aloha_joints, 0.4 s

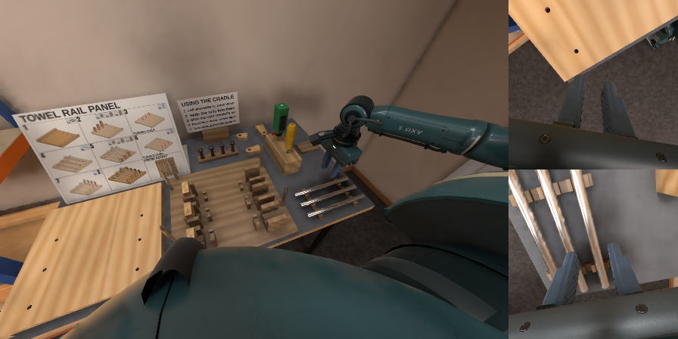R joints 51 80 -59 113 -99 86 -58, 377 -390 105, 0 0 -100, 100 -1 0, 33. L joints 84 100 -85 128 -90 89 -18, 288 418 166, -1 1 -100, -71 -70 0, 20. Torso joints 362. Base. Head -20 48. Camera 103 -27 528, 63 -23 -74, -34 -94 0
[1.460, 1.750, -1.481, 2.228, -1.566, 1.557, -0.310, 0.18, 0.888, 1.390, -1.027, 1.972, -1.727, 1.497, -1.007, 0.30, 0.362, 0.000, 0.000, 0.000, -0.348, 0.836]

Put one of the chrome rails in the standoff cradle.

[1.460, 1.750, -1.481, 2.228, -1.566, 1.556, -0.311, 0.18, 0.805, 1.364, -1.076, 1.943, -1.802, 1.384, -1.009, 0.30, 0.362, 0.000, 0.000, 0.000, -0.348, 0.836]
